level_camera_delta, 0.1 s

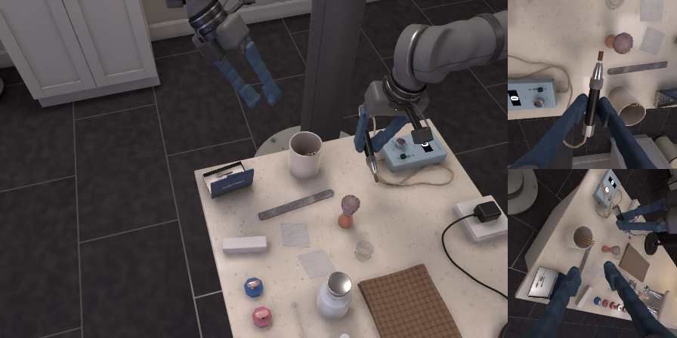R 3 618 635, 52 81 -26, 69 -58 -43, 40. L 215 710 593, -16 98 10, -98 -15 -10, 17. Camera 1611, -2 80 60, 100 2 0

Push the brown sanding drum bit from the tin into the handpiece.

R499500500500500500500 L510520474493488487483
